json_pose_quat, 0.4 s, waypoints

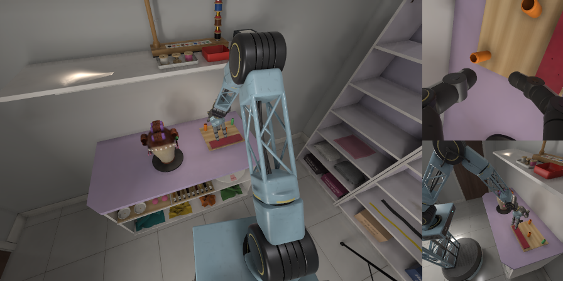R 857 44 179, 53 4 -85, -79 -34 -51, 42, tips 0 -34 176, 30 124 157, 0 32 178, -30 122 159. Base. Camera 18 191 938, 66 -10 -74, -15 -99 0
{"arm": {"position": [0.857, 0.044, 0.179], "rotation": [0.176, -0.789, 0.548, -0.214], "gripper": 0.042, "thumb": [0.000, -0.034, 0.176], "index": [0.030, 0.124, 0.157], "middle": [0.000, 0.032, 0.178], "ring": [-0.030, 0.122, 0.159]}, "base": [0.000, 0.000, 0.000]}

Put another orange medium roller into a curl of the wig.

{"arm": {"position": [0.894, -0.051, 0.137], "rotation": [0.029, -0.785, 0.618, -0.038], "ring": [-0.030, 0.125, 0.156]}}
